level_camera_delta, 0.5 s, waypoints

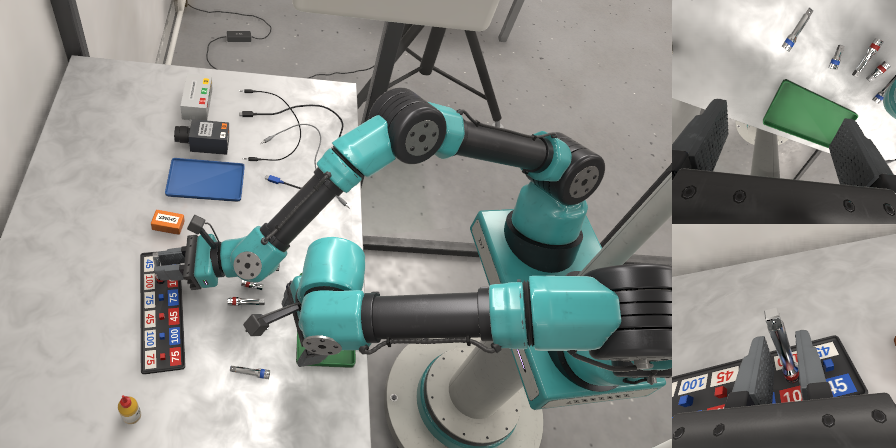R -203 1028 608, -97 25 -5, -6 0 100, 23. L 62 882 420, -14 99 1, -29 -6 95, 94. Camera 1092, 11 81 58, 99 -13 0

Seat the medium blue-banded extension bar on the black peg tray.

R513492501501499500500 L447557503495521479438
